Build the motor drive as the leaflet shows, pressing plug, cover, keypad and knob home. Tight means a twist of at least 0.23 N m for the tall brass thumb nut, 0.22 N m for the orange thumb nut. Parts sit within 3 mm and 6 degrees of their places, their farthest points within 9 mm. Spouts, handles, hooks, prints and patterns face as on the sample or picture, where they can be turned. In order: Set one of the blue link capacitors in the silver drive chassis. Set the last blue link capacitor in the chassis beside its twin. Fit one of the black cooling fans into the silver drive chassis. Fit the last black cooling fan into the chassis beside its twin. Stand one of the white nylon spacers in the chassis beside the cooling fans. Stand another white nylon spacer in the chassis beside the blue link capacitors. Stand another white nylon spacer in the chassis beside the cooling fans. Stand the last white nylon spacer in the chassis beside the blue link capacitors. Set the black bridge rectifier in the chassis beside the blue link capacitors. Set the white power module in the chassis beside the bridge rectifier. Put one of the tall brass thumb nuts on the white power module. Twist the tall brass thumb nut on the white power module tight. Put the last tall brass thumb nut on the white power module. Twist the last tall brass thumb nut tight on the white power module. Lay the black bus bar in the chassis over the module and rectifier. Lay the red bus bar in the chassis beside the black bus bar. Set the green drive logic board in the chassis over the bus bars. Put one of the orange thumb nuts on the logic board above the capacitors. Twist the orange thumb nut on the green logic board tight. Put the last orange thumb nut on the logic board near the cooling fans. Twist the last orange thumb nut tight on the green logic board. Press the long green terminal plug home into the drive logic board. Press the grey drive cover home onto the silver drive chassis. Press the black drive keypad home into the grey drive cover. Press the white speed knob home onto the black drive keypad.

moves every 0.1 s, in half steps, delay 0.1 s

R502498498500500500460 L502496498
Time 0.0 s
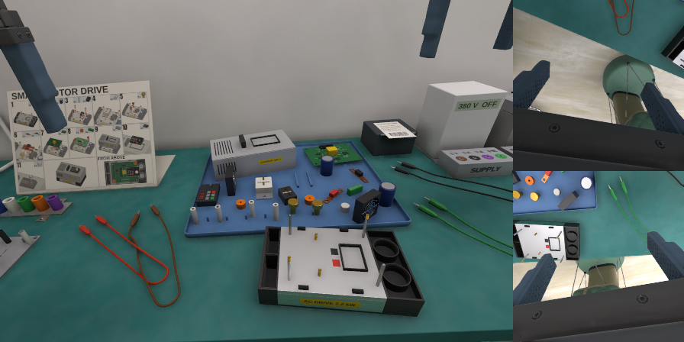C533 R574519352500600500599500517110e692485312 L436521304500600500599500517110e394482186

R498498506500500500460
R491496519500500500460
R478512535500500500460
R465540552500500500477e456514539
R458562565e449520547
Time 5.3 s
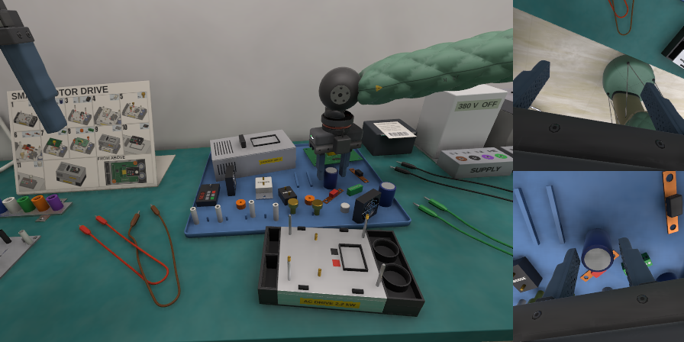C533 R541593386500600500599500517046e658514343 L436521304500600500599500517110e394481185

R502498498500500500490
R502498498500500500490
R502498498500500500490
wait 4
R504478494
R503458484
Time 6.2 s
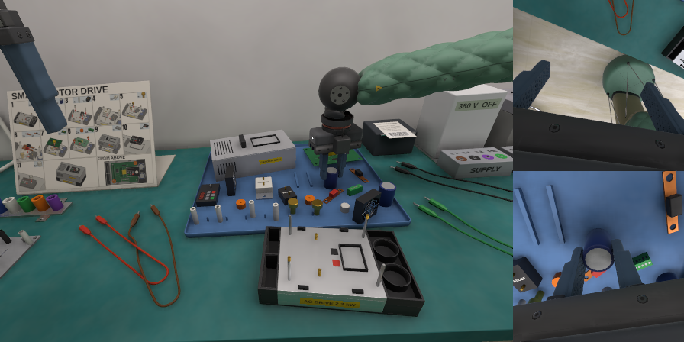C533 R541593386500600500599500517032e658514343 L436521304500600500599500517110e394481185

R506438462e505470488
R511430439e515462481
R514426423e521464479
R515434415498502500500e523468479
R515444411e521466477
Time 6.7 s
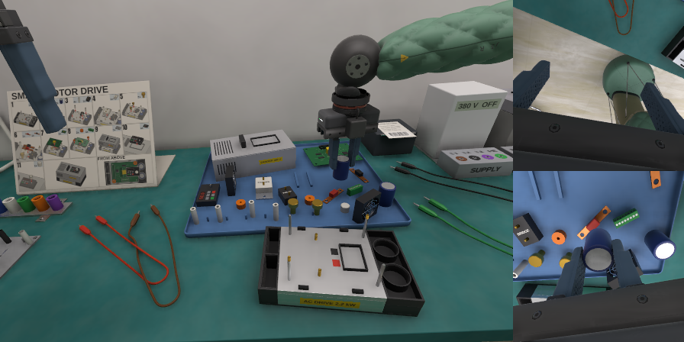C533 R543575369500600500599500516032e665503337 L436521304500600500599500517110e394481185

R515452407
R514456403500502500500
R516462401e519474479
R516474399e517474479
R516486399e513484485
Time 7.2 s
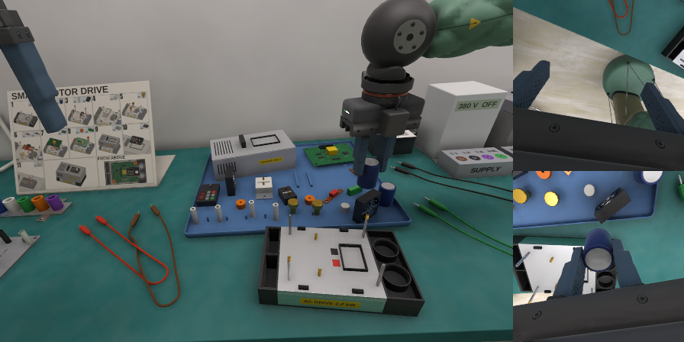C533 R547565343500600501599500515032e672494329 L436521304500600500599500517110e394481186

R515510407498502500500e508494494
R512536423e500504502
R507558452e493518514
R505566478e489528523
R504556492e489528521
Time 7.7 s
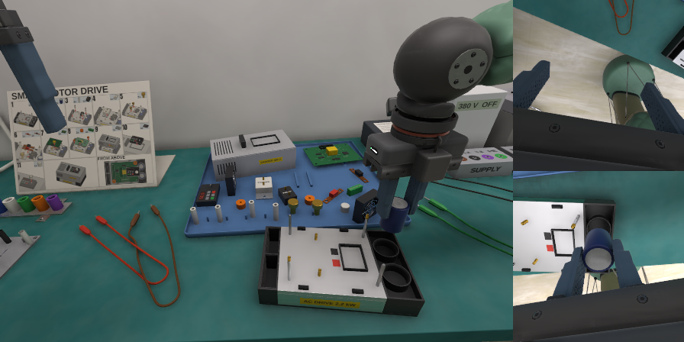C533 R549576326500600500599500514032e673495329 L436521304500600500599500517110e394481186

R502536498e491520515
R502516498
hold
hold
hold
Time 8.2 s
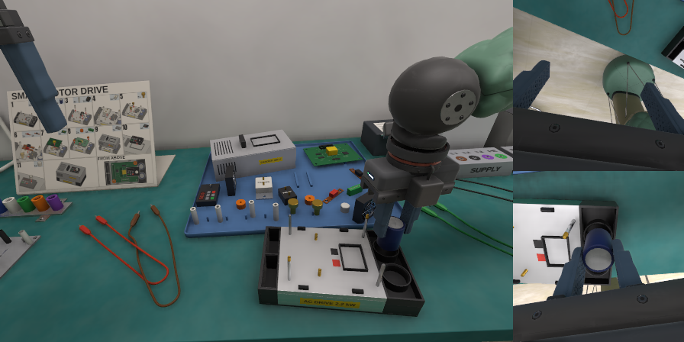C533 R549581326500600500599500514032e672497331 L436521304500600500599500517110e394481186

R502504500
R502512500
R502512500
R502510498
R502510498
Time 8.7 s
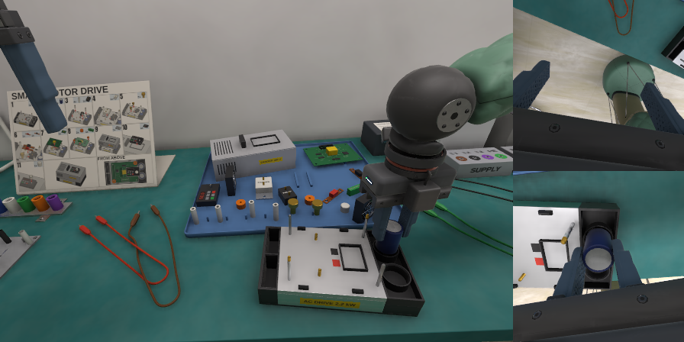C533 R549584326500600500599500514032e672498332 L436521304500600500599500517110e394481186

R502510498
R502510498
R502510498
R502508498
R502506498
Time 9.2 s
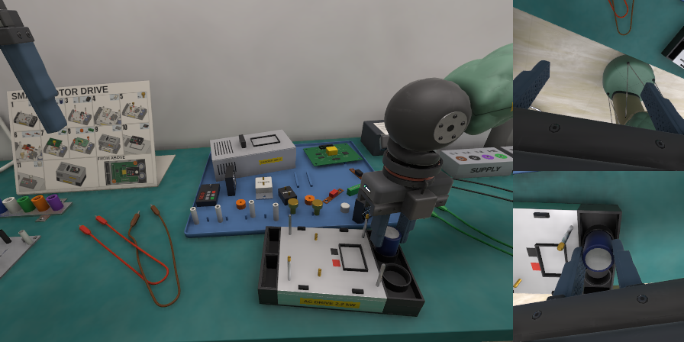C533 R549587326500600500599500514032e671500333 L436521304500600500599500517110e394481186

hold
hold
R504500500500500502510
R504500500500500502509
hold
R502500498
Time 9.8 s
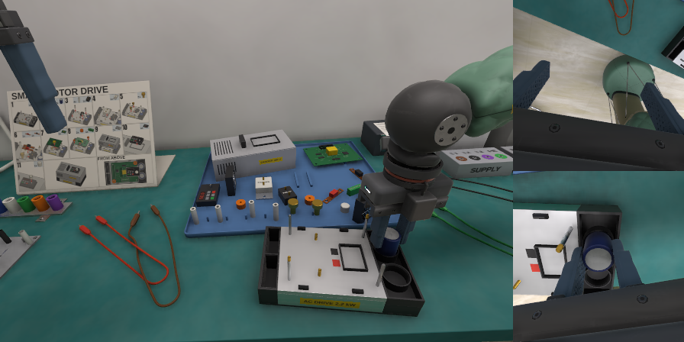C533 R549588326499600500599501514041e672501333 L436521304500600500599500517110e394481186

hold
hold
R502478498e496490496
R504456500
R506438504500502500500
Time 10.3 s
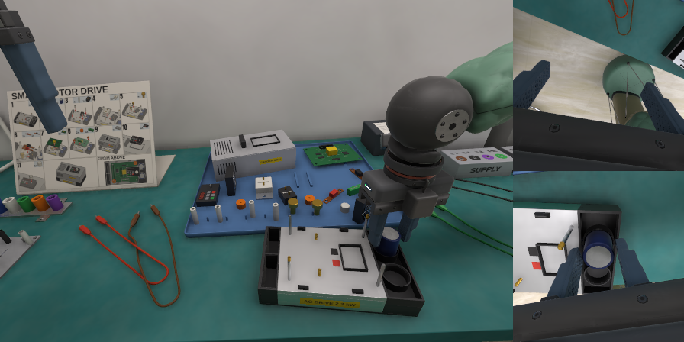C533 R549585326499600500599501514041e672499332 L436521304500600500599500517110e394481186

R509432516500506500500
R523444545500516500500e521488485
R536466572500526500500e527498486
R543486590500532500500e528512492
R543504594500532500507e522522499
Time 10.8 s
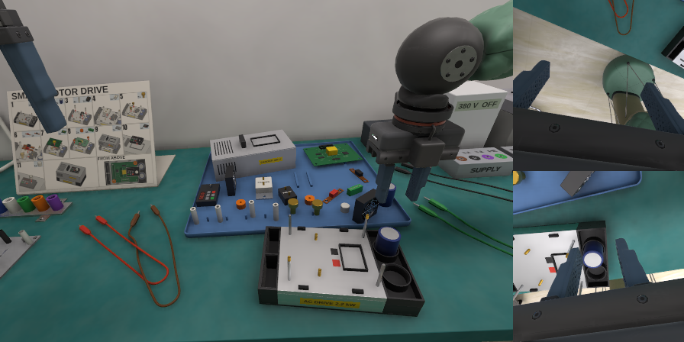C533 R555572338499600500600501499041e678495327 L436521304500600500599500517110e394481186

R543518594500532500500e516524503
R541524588500532500500e512524507
R536530576502528498500
R532534564502524498500
R520530541502514500500
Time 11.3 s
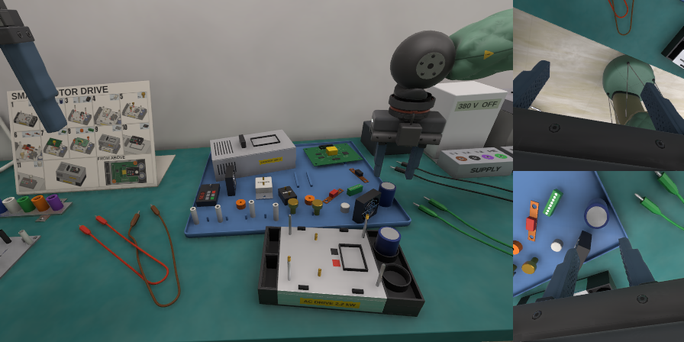C533 R566580364500600499595500469048e685502327 L436521304500600500599500517110e394481186

R511522519502506500500
R506512506
R504504500500502500500
hold
hold
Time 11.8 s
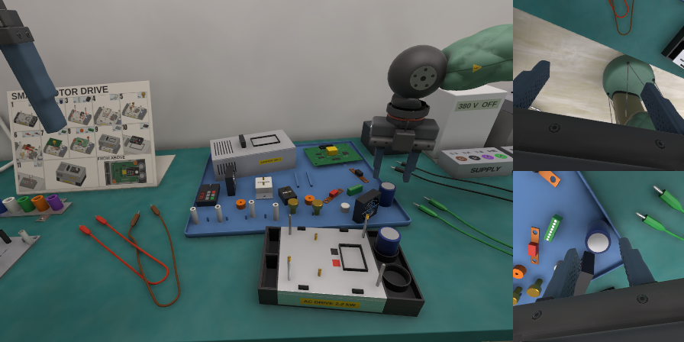C533 R567583367500600500594500465048e685504328 L436521304500600500599500517110e394482185

R502514500
R500530498e493512510
R500536498e489514513
R502534498e491516513
R502526498
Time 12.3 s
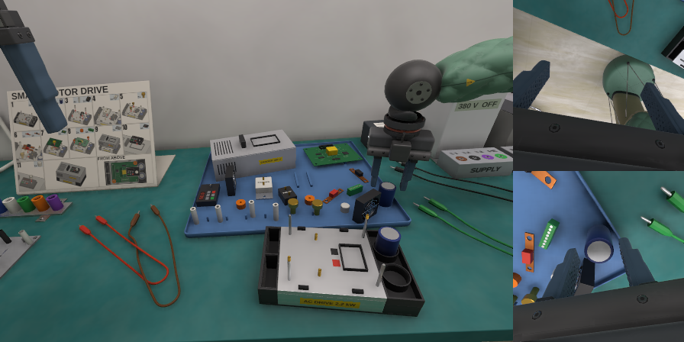C533 R567591367500600500594500465048e684507330 L436521304500600500599500517110e394482186

R502514498
R502506498
hold
hold
R502498498500500502460
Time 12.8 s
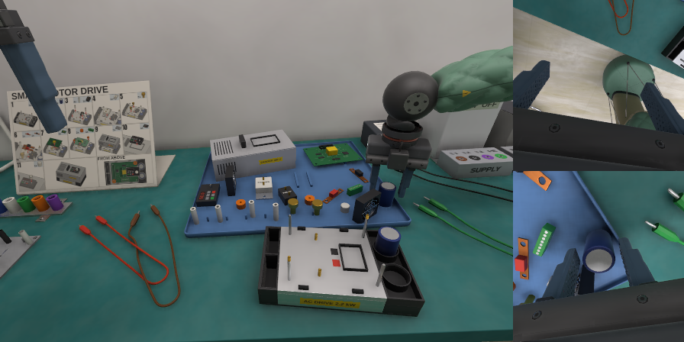C533 R567594367500600500594500465048e684508330 L436521304500600500599500517110e394482186

R502498498500500502460
R502498498500500500460
R502498498500500500490
R502498498500500500490
R502498498500500500490
hold
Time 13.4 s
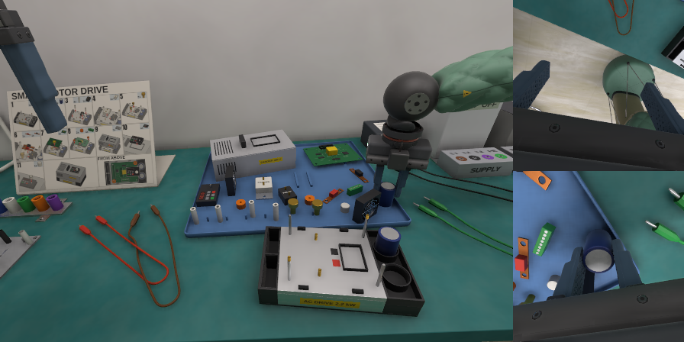C533 R567594367500600500594500465032e685508330 L436521304500600500599500517110e394482186

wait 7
R502480498
R502458498
R502434496e497476490
R501422490e497470488
R490420469e493468488
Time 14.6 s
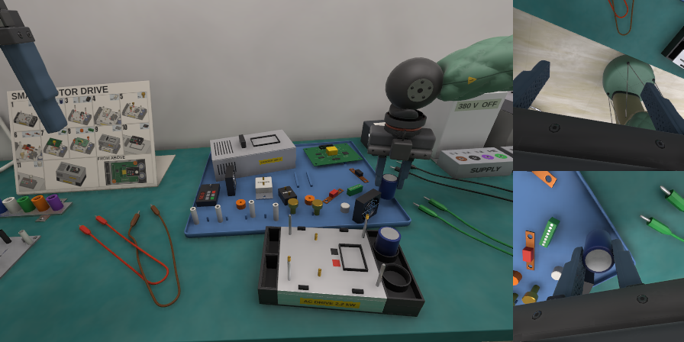C533 R567584366500600500594500465032e685503327 L436521304500600500599500517110e394482185

R481430443e489466489
R474444423e483466489
R471456412500502500500e481468491
R469470406e478472495
R468478404e472472500
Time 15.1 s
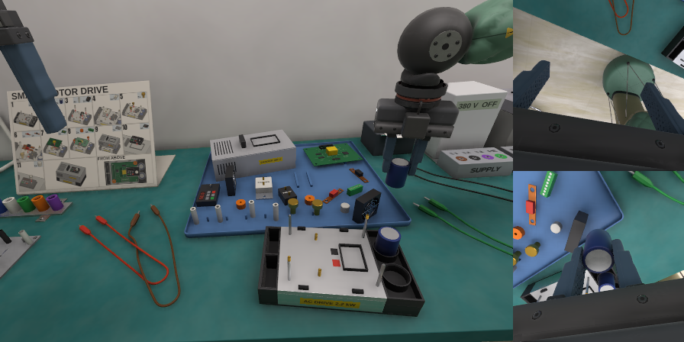C533 R560568348500600500594500465032e682492323 L436521304500600500599500517110e394482186

R468490402498502500500e468474502
R466502404e464476504
R467516406e459484510
R471530412e455490515
R478546429500502502500e457500520
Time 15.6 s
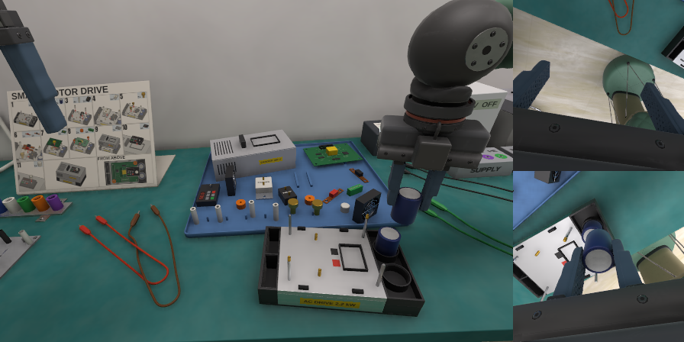C533 R551569321500600500593500464032e672485323 L436521304500600500599500517110e394481186

R485554453e463510522
R495546476e471514520
R499534490498500500500
R502514496
R502502498
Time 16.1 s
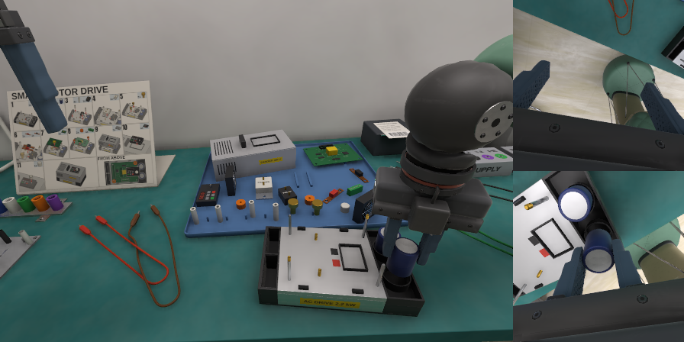C533 R548582313500600499593500463032e667487327 L436521304500600500599500517110e394481186

hold
hold
R502504498
R502510500502500502500
R502510500
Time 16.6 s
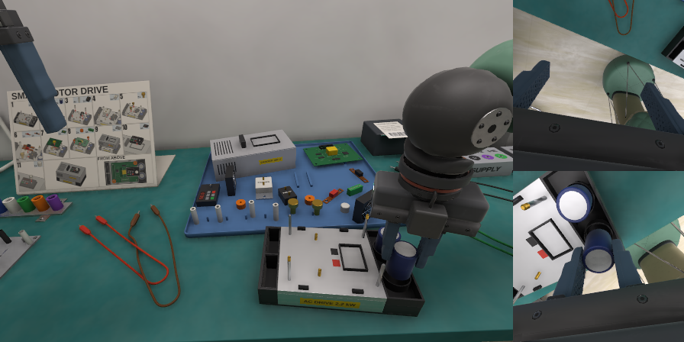C533 R548582313500600499593500463032e667487327 L436521304500600500599500517110e394481186

R504508498
R502510498
R502512498
R502512498
R502510498
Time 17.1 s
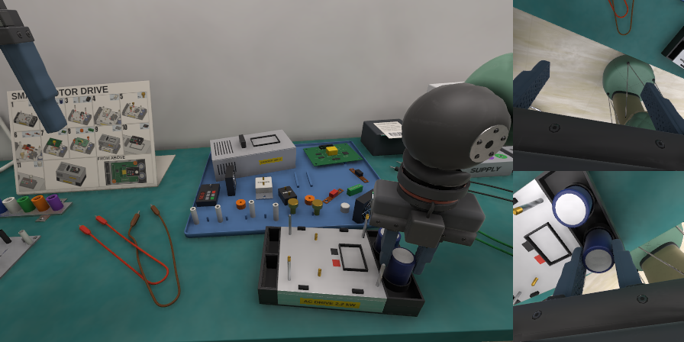C533 R548586313499600500593501463032e666489328 L436521304500600500599500517110e394481186

R502506498
R502504498
hold
hold
R502498498500500500510
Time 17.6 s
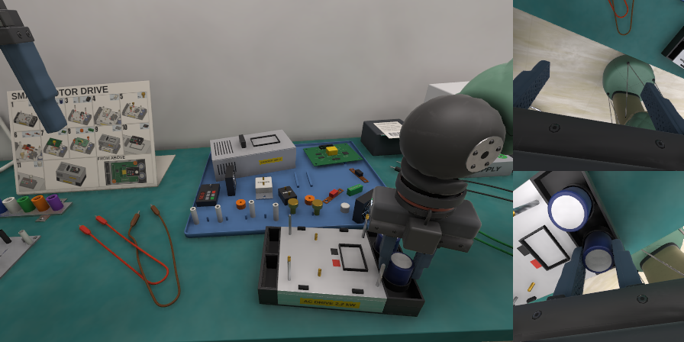C533 R548588313499600500593501463032e666490329 L436521304500600500599500517110e394481186

R502498498500500500509
hold
hold
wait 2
R502480498e500494496
R500460500e503486490
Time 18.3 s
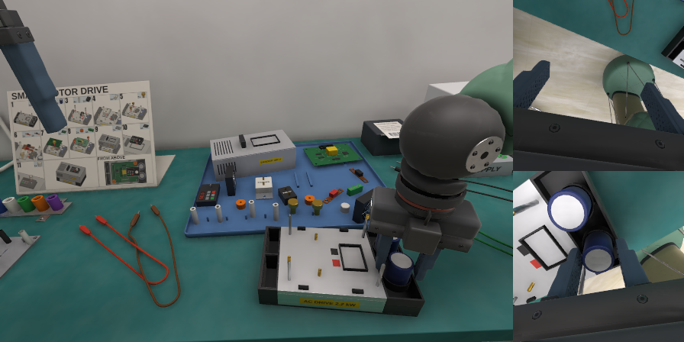C533 R548588313499600500593501463041e666489328 L436521304500600500599500517110e394481186

R492450508500498500500e500488494
R483448521e490492499
R462458542500494500500e471498510
R443468559500490500500e449508523
R434478570500488500500e438514530
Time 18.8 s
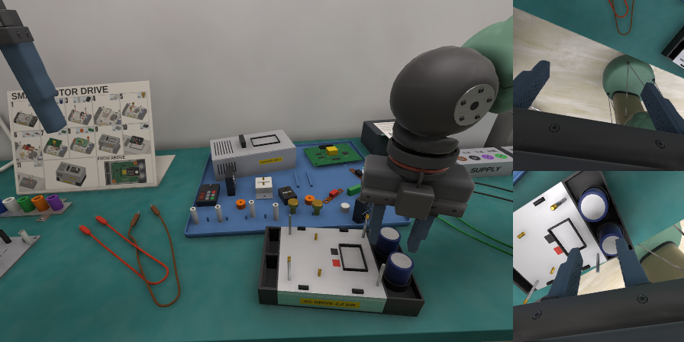C533 R541576320499600500594501466041e661486328 L436521304500600500599500517110e394481186

R434484572500490500493e436518532
R432488572500490500500e432520532
R432492572502488502500e430522530
R432496574502488502500e426528530
R434496572502490500500e426530528
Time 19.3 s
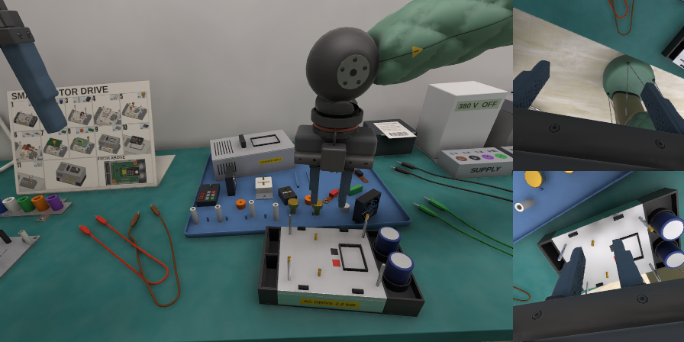C533 R523573338500600499597500476034e647490334 L436521304500600500599500517110e394481186

R434500572502490500500e423530526
R430502574502488502500e419532525
R434504572502488502500e421536523
R434504572502488500500e417538521
R432506572500490500500e413542519
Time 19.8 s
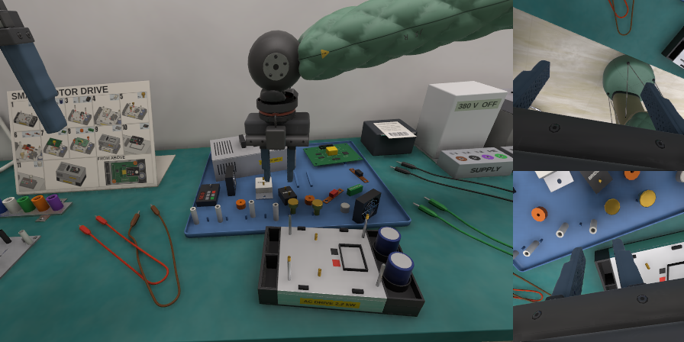C533 R504573359500600500599500486034e628496340 L436521304500600500599500517110e394481186

R432506572502490502500e413542515
R432510574502488502500e409548513
R436512570502488500500e406548509
R442516563502490500500e410548505
R449516553502492502500
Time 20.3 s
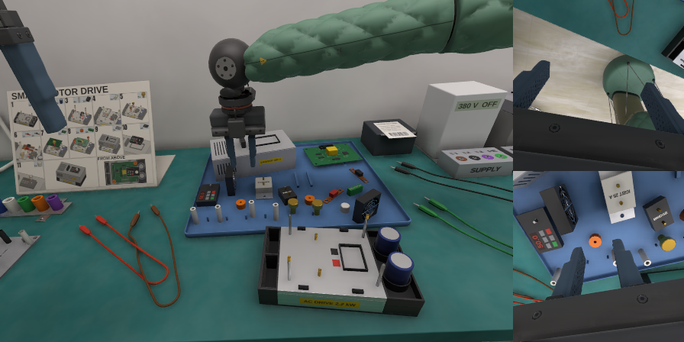C533 R483577381500600499600500498034e602508343 L436521304500600500599500517110e395481186

R468516536
R483514521502498500500
R494506508502498500500
hold
hold
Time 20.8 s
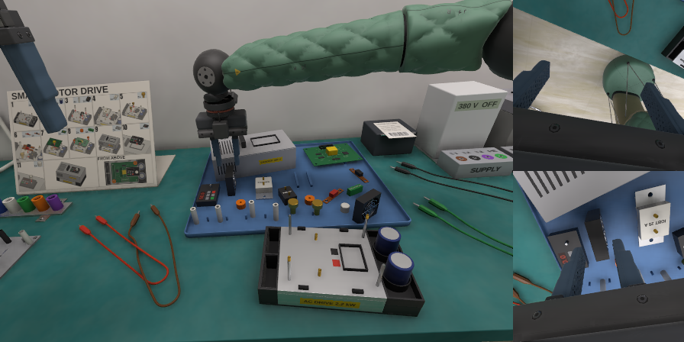C533 R476581388500600500600500501034e595513343 L436521304500600500599500517110e395481186

hold
hold
R502512500
R502526500500498500500
R502532498
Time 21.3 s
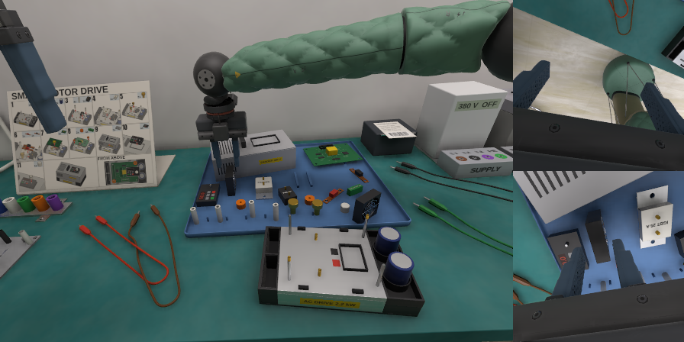C533 R476583388500600500600500502034e595513344 L436521304500600500599500517110e395481186

R502530498
R502522498
R502512498
R504504498
hold
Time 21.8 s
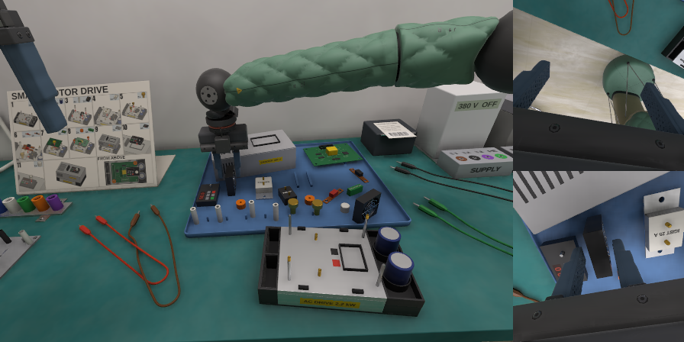C533 R476590388500600500600500502034e594517345 L436521304500600500599500517110e395481185

hold
R502496498500500500466
hold
hold
hold
hold
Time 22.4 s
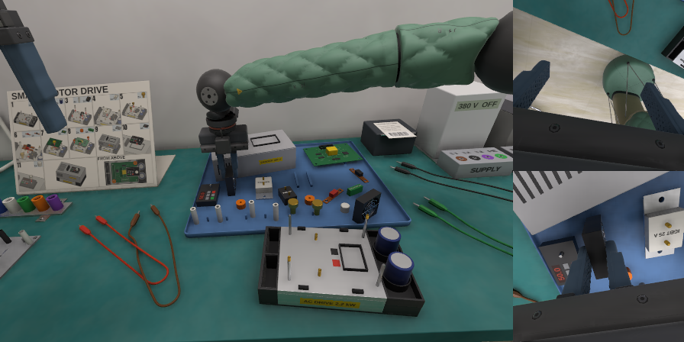C533 R476590388500600500600500502018e595517345 L436521304500600500599500517110e395481186

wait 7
R504476496
R505456488
R512440467500502502500e506470492
R521434443500504500500
R528440422500504500500
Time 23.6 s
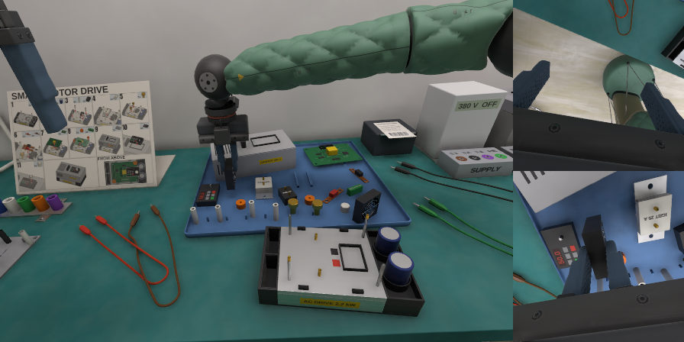C533 R477581383500600500600500501018e597512344 L436521304500600500599500517110e395481185

R529458412500504500500
R533470406498506500500e531468490
R532478402498506500500e529470490
R534484400500506500500e527472490
R532490398498506500500e524476491
